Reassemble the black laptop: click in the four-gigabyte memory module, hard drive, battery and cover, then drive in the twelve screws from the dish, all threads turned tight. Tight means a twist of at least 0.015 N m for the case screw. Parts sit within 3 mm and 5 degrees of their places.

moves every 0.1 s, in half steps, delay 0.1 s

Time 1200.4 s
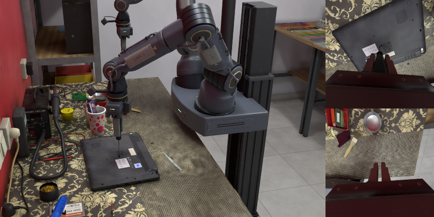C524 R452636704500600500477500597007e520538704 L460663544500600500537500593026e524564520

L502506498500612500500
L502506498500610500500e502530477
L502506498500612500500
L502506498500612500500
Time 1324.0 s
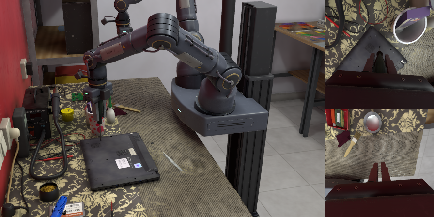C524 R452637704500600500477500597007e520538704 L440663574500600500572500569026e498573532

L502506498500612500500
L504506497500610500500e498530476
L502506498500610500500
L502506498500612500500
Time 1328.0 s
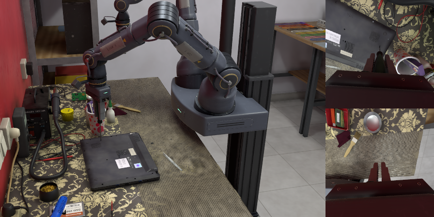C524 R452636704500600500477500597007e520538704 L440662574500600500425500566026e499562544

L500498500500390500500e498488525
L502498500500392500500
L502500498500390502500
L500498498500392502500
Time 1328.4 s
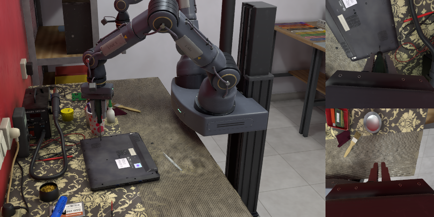C524 R452637704500600500477500597007e520538704 L439662575500600500400500491026e499559550

L502498498500398500500e498490527
L502502500500436500500
L502506500500476500500
L502510500
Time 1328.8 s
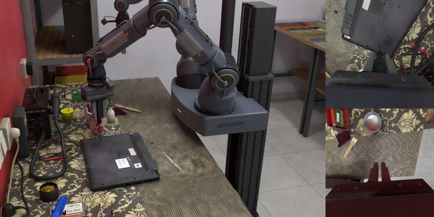C524 R452637704500600500477500597007e520538704 L439663574500600500422500437026e499558554

L502510500500506500500
L504512499500544500500
L504512499500588500500
L504512499500608500500e494522464
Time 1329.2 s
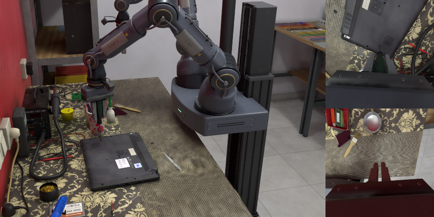C524 R452637704500600500477500597007e520538704 L439663575500600500411500455026e499559552

L504512499500610500500
L504512497502614500500
L504512497502614500500
L504512499500612500500
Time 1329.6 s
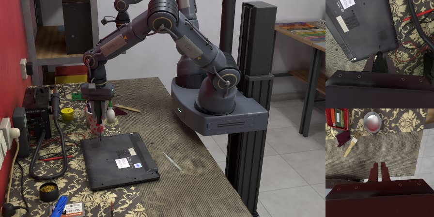C524 R452637704500600500477500597007e519538704 L439663575500600500403500524026e498561547

L504512499500612500500e495526468
L504512497500612500500e496528466
L506512497502610500500e497528468
L506512497500612500500e497526472
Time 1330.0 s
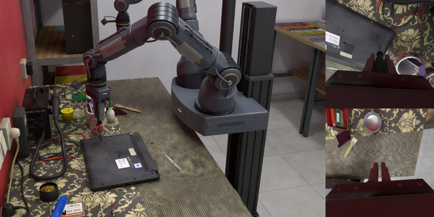C524 R452637704500600500477500597007e519538704 L439663575500600500459500591026e498567539

L506512497500612500500e496528474
L504512497500610500500e496528474
L504512497500610500500e494528477
L504512497500614500500e494530477
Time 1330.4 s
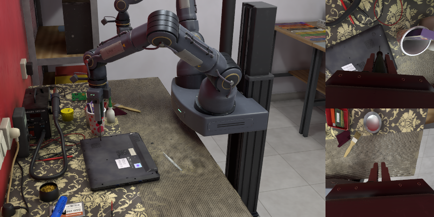C524 R452636704500600500477500597007e520538704 L440663574500600500537500593026e498571534

L504512497500616500500e494530477
L503512495500614500500e494530479
L504512497500614500500e494532479
L502512498500612500500e495532481
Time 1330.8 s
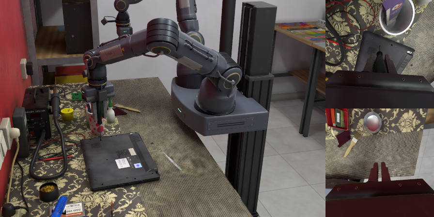C524 R452637704500600500477500597007e519538704 L440663574500600500594500535026e498576530

L502512498500612500500e495532483
L502512498500614500500e495532483
L502512498500614500500e495530483
L502512498500612500500e493530485
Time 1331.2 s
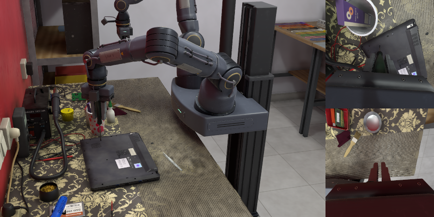C524 R452636704500600500477500597007e520538704 L439663574500600500590500456026e497581527

L502512498500612500500e496530487
L502512500500614500500e496532487
L502512500500614500500e494530489
L502512500500612500500e494530489
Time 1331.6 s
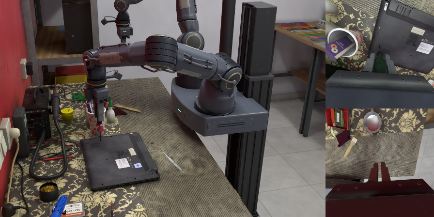C524 R452636704500600500477500597007e520538704 L439663574500600500529500404026e497586524

L502512500500604500500e496528488
L504512497500566500500
L504512497500526500500
hold
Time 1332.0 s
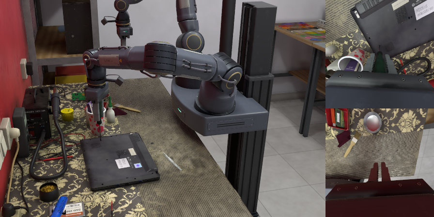C524 R452636704500600500477500597007e520538704 L439663574499600500472500404026e496589523

L504512497500504498500
hold
hold
hold
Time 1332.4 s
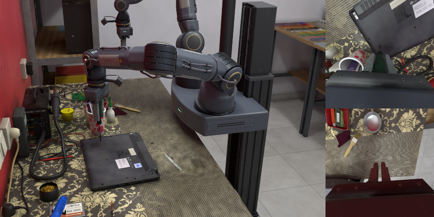C524 R452636704500600500477500597007e520538704 L439663574500600500471500404026e496589523

L504500497
L504488497500496500500
L502474498500470500500
L500468500500438500500
L498478500500412500500e502478512
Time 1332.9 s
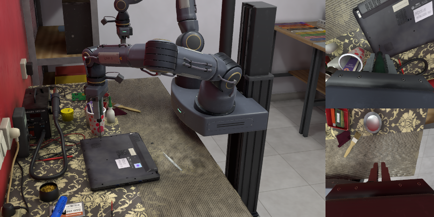C524 R452636704500600500477500597007e520538704 L439659574500600500493500400026e497585524

L496488501500398500500e500482512
L496492501500392500500e500480512
L496492501500392500500e500478514
L496496501500390500500e499478516
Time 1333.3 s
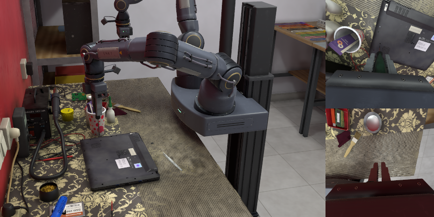C524 R452636704500600500477500597007e520538704 L438657574500600500565500424026e497581527

L496498499498388500500
L496498501498388502500
L498498502500390500500e499482516
L498498502500390500500
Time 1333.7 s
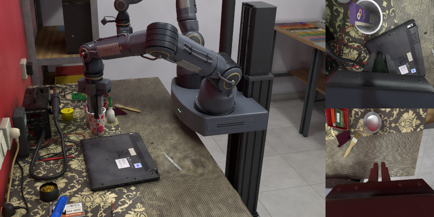C524 R452636704500600500477500597007e520538704 L437657574500600500600500496026e498576531

L496500501500390500500
L496498501500390502500e499482518
L496498501500392500500
L496500501500390500500
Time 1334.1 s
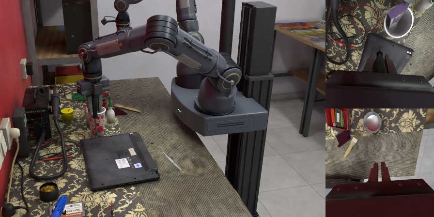C524 R452636704500600500477500597007e520538704 L436657575500600500578500562026e497572534

L494498503500388500500e498484523
L496498503500392500500
L496498501500392500500
L496498501500390502500e498484523
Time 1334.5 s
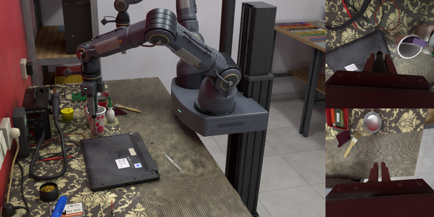C524 R452636704500600500477500597007e520538704 L434657575500600500497500600026e497567540

L494498501500390502500
L494498501500390500500
L494498501500390500500e494488525
L496500501500390500500
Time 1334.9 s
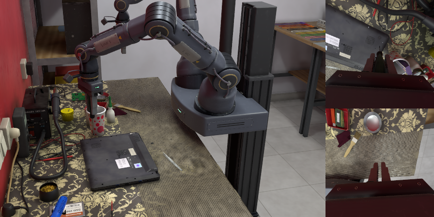C524 R452636704500600500477500597007e520538704 L432657575500600500425500566026e496564546

L496500501500390500500
L494498501500390500500
L494498499500392500500e496492525
L496498499498392502500
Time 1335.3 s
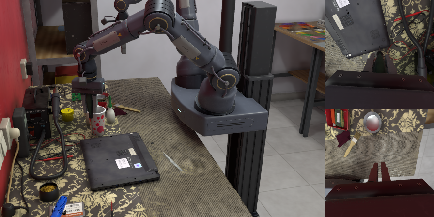C524 R452637704500600500477500597007e520538704 L431657576500600500401500490026e496562552

L496500499498392502500
L496498501500398500500e496494525
L496498499500412500500
L500498498500446500500
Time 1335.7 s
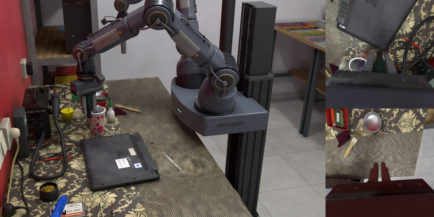C524 R452637704500600500477500597007e520538704 L429657575500600500434500425026e495560558

L502498500
hold
L502500500500500500500
hold
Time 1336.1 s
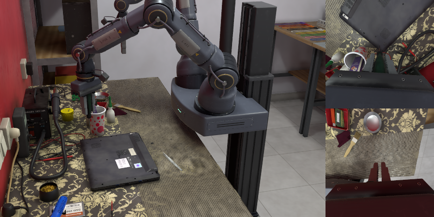C524 R452636704500600500477500597007e520538704 L429657575500600500441500420026e495559558

hold
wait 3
L500508502500512500500
L496520503500526500500
L496524503500532500500
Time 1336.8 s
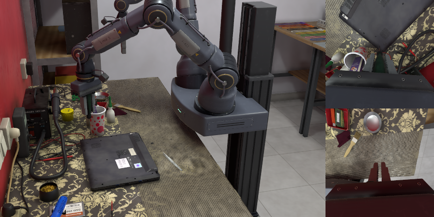C524 R452636704500600500477500597007e520538704 L429659576500600500436500423026e494561558

L498520502500530502500
L502518500500520502500
L502516500500514500500
L504510499500544500500
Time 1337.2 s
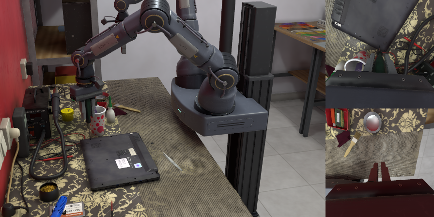C524 R452636704500600500477500597007e520538704 L428663576500600500423500436026e492563557

L504510499500582500500e495518472
L504510499500600500500e494522466
L504510499500606498500e495522468
L506510499500606498500
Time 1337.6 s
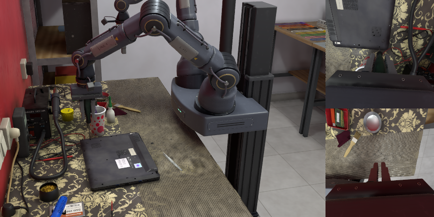C524 R452637704500600500477500597007e520538704 L429663577499600500400499490026e492566552

L506510497502610500500
L506510497502610500500
L506510497500610500500
L506510499498608500500e494526475
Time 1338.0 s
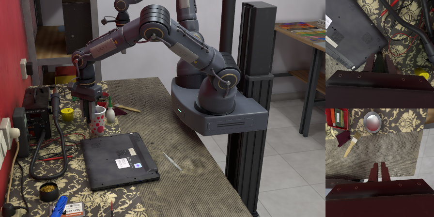C524 R452637704500600500477500597007e520538704 L429663576500600500418499557026e492568547

L504510497500606498500
L504510497500608498500
L504510497500610500500
L506510497500608500500
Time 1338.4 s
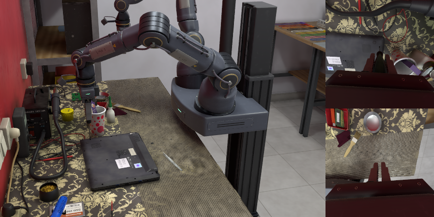C524 R452637704500600500477500597007e520538704 L429663576500600500482500598026e492572542

L506510497500608500500e496528476
L504510497500608500500e496530474
L504510497500606500500e494528479
L501510496500608500500e495526483
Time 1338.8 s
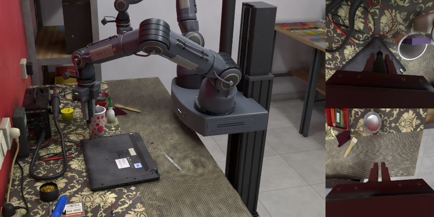C524 R452636704500600500477500597007e520538704 L429663576500600500566500576026e491578537

L502510498500600500500e495526485
L504510497500566500500
hold
hold
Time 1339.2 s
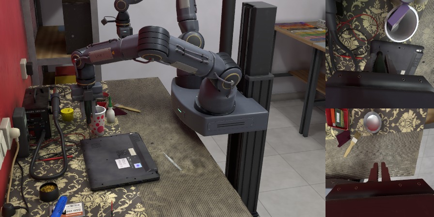C524 R452636704500600500477500597007e520538704 L429663576500600500596500528026e491580535

hold
L504498497
L504488497500496500500
L503474493500470500500
L502466489500438500500
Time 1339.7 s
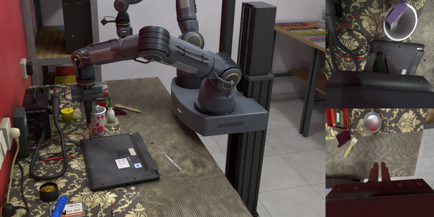C524 R452637704500600500477500597007e520538704 L429662575500600500595500531026e492578535

L501474484500412500500
L501488482500400500500e507482507
L501494480500394500500e505486507
L501494480500392500500e506482509
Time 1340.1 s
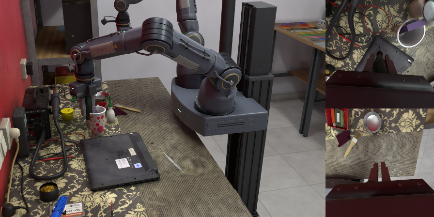C524 R452636704500600500477500597007e520538704 L429658572500600500555500583026e495573537

L501496482500392500500e504482512
L501498480500390500500e504484513
L501500480500392500500e504486513
L501498480500394500500e504486512
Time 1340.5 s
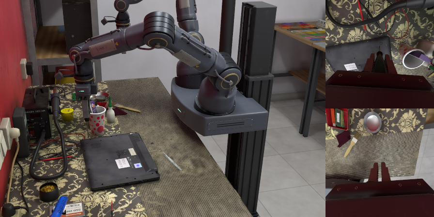C524 R452637704500600500477500597007e520538704 L429657568500600500478500598026e496570539

L500498478500392500500
L501500480500392500500
L501500480500392500500
L498498478500392502500
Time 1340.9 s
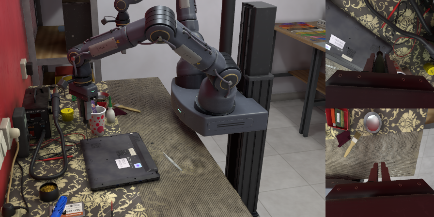C524 R452636704500600500477500597007e520538704 L429658563500600500414500551026e497566543

L498498478498394502500e500490512
L501500480500392500500e500494510
L500500478500390500500e498494514
L500500478500394500500e499492516
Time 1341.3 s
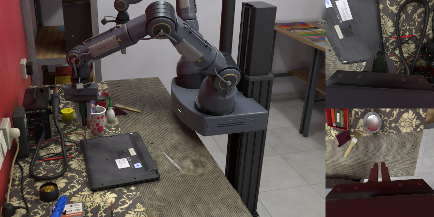C524 R452637704500600500477500597007e520538704 L428658559500600500404500474026e497564545

L501498480500398500500e497492517
L501498482500412500500e496494515
L502498489498446500500e497496509
Le498500502
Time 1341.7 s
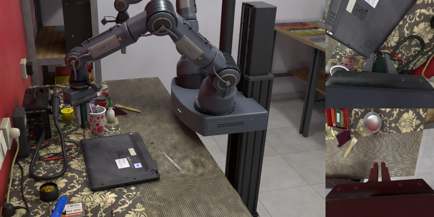C524 R452636704500600500477500597007e520538704 L428658555500600500438500422026e497563548

hold
hold
hold
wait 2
L498510500502506500500
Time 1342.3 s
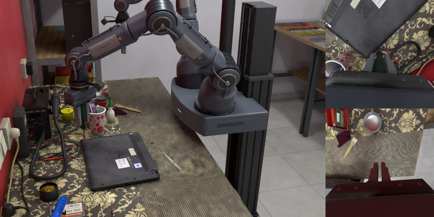C524 R452636704500600500477500597007e520538704 L428658554500600499445500417026e497562548

L494522503502512500500
L496526503500514502500
L500522502500514502500
L502518500500510500500
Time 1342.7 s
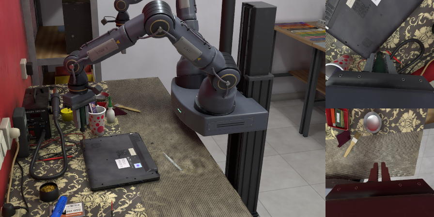C524 R452637704500600500477500597007e520538704 L427662555500600500438500421026e495565547

L502516500500512500500
L502510500500544500500
L502510502500582500500
L504510499500602500500
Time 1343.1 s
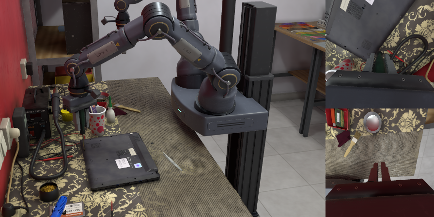C524 R452636704500600500477500597007e520538704 L427664555500600500421500439026e494567546

L504510499500608500500
L506510499500608500500e501522469
L506510499500610500500
L506510499500610500500
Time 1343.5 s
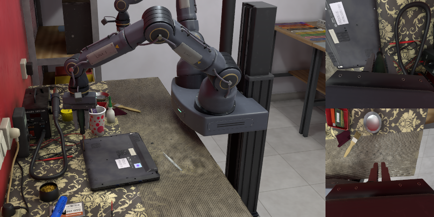C524 R452637704500600500477500597007e520538704 L427664555500600500401500512026e495569540

L506510499500608498500
L504510497500606498500
L504510497500608500500e499526472
L506510497500610500500
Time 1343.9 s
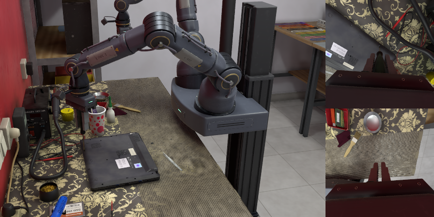C524 R452637704500600500477500597007e520538704 L427664555500600500431500573026e496572537

L506510497500608500500
L506510497500608500500
L504510497500610500500
L504510497500608500500e498528478
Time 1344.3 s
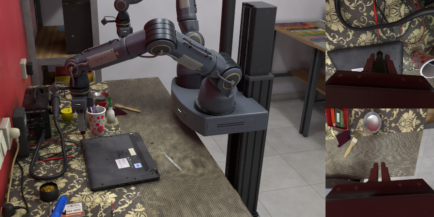C524 R452637704500600500477500597007e520538704 L427664555499600500514500599026e496576532

L504510497500606500500e498530478
L504510497500608500500e499526482
L504510497500602500500e497524484
L504510497500564500500
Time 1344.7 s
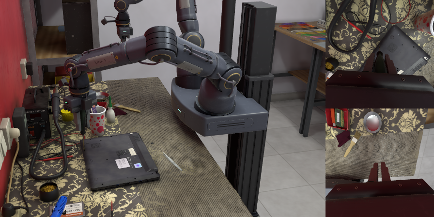C524 R452636704500600500477500597007e520538704 L427664555500600500580500560026e497581528

L504510497500524500500
hold
hold
hold
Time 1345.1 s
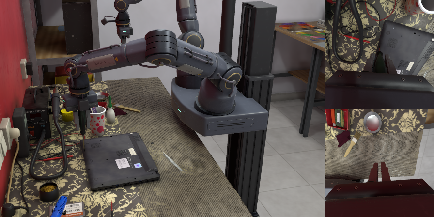C524 R452636704500600500477500597007e520538704 L427664555500600501589500545026e497581527

hold
L504500499
L504488499498496500500
L512474496498472500500
L521464494500442500500
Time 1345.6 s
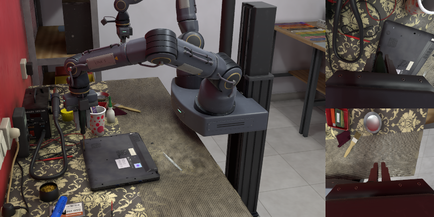C524 R452636704500600500477500597007e520538704 L428661554500600500586501552026e498579528

L531472493502416500500
L535486490500402500500e525468502
L535492490500396500500e523470502
L535494490500396498500e523468506
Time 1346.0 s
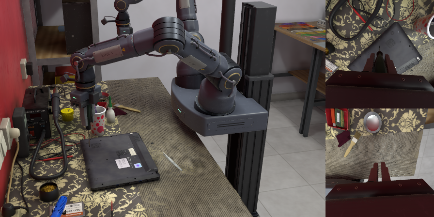C524 R452636704500600500477500597007e520538704 L435658552500600500533500594026e504571528

L533494490502396500500
L533498490500396500500
L535498488500394500500
L533498490500398500500
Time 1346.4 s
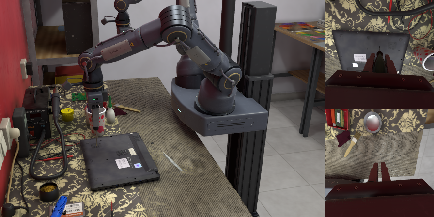C524 R452636704500600500477500597007e520538704 L442657550500600500457500590026e509563531

L533498489500396500500e522474511
L535498488500396500500e522476511
L535500488500396500500e521474515
L533498490500396500500e519474517
